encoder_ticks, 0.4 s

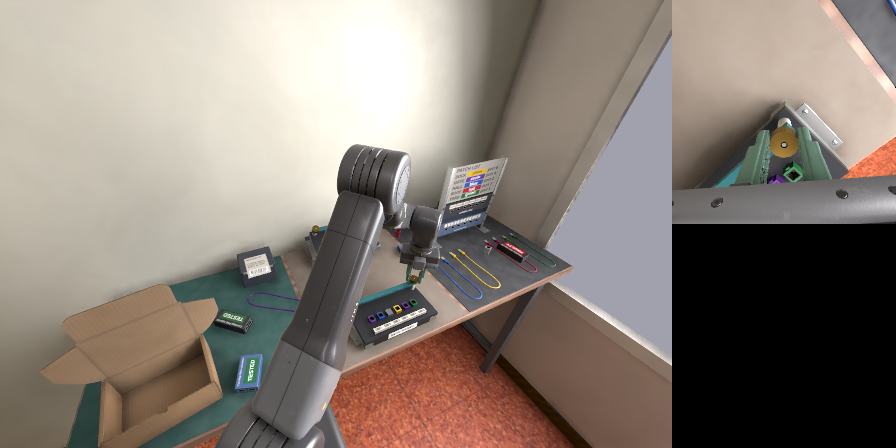R joints 52 55 66 0 58 166, 380 -520 82, 0 0 -100, -62 -78 0, 26. Torso joints 524. Base. Camera -87 -38 731, 75 -33 -57, -40 -92 0
2643,2676,2804,2049,2710,3939,26,524,0,0,2048

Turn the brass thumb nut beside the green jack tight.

2644,2676,2804,2049,2711,3927,38,524,0,0,2048
